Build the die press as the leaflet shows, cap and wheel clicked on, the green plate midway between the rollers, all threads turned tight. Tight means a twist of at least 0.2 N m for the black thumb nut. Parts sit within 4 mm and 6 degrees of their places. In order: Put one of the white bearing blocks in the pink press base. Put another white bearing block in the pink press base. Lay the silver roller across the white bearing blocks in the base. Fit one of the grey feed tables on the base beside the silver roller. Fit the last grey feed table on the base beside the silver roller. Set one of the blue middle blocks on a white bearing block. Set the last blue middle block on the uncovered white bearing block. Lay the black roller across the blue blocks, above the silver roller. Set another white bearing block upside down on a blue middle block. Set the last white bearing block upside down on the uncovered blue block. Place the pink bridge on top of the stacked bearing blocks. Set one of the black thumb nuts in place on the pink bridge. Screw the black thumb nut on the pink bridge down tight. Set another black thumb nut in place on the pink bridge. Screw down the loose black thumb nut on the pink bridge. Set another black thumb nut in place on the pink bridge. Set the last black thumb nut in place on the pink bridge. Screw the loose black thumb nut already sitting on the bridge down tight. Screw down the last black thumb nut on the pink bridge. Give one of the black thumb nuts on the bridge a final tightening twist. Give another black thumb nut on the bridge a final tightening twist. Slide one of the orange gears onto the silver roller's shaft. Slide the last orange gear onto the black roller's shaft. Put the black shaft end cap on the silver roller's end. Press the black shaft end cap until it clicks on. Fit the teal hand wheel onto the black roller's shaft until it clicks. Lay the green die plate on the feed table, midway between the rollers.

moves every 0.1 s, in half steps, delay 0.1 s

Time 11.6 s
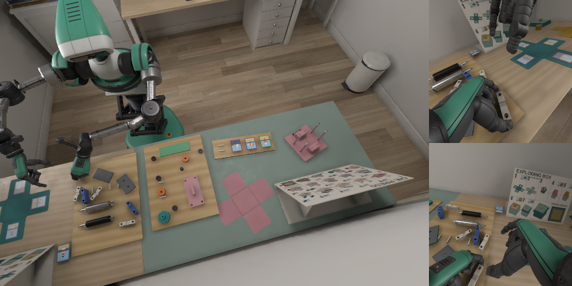C564 R306713314544590499498500400056t515498624i515595625m506544574r490540566l478539559e241689410 L318746328456590503509501600044t515496625i515417625m506457571r490460563l479460557e413713396

L500492500m500500497l500500498
L501480502t502469497m500500497r500500497l500500498
L502462503m500500497l500500498
R502500499 L504444505e505470496
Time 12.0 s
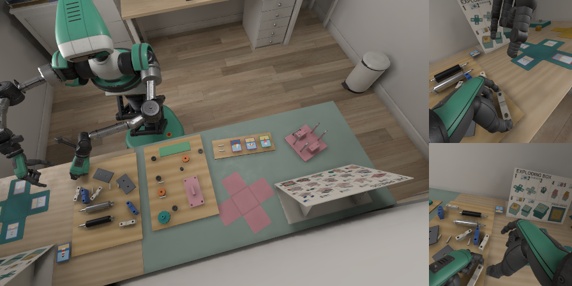C564 R306713313544590499498500400056t515498624i515595625m506544574r490540566l478539559e241689410 L318743328456590503509501600044t515496624i516417625m506456567r490460560l479460554e414713396

R507512492 L510430520t503469497m500500497r500499498l500499498e516464498
R516530481 L520424537e530466500
R527556465e525510474 L532424553
R537574453e537514465 L537430560m500499499r500499499l500499499
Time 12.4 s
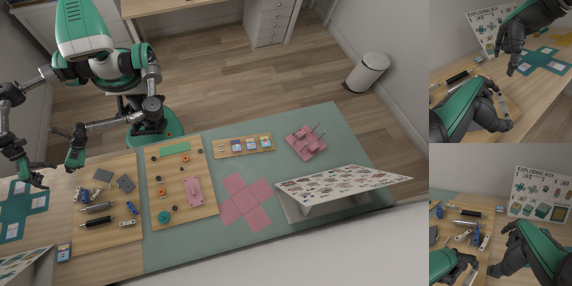C564 R308717310544590499498500400056t515498624i515595625m506544574r490540566l478539559e243689408 L321728334456590503509501600044t515496624i516417625m506456564r490459558l478459552e417706395

R539576451 L532448551
R535568457 L521466535
R523546471 L509482518m500499499r499499499
R513526483
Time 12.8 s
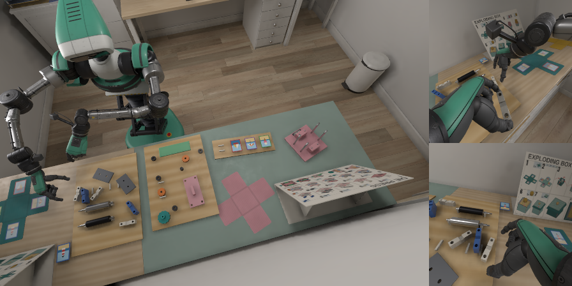C564 R316733301544590500498501400056t515498624i515595625m506544574r490540566l478539559e252693400 L327719343456590503509501600044t515496624i516417625m506455563r490458557l478459551e426702397

R505512494
R503502498
hold
hold
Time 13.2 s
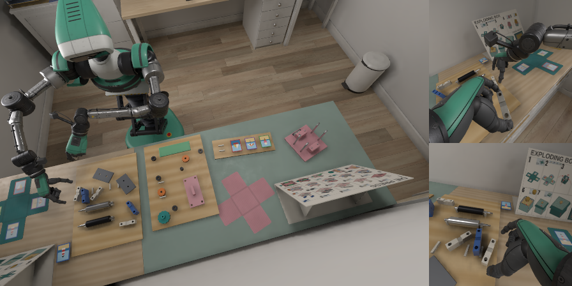C564 R317735299544590499498500400056t515498624i515595625m506544574r490540566l478539559e254695398 L327718344456590503509501600045t515496624i516417625m506455562r490458556l478458551e426702397

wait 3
R498498501
hold
hold
R501498502
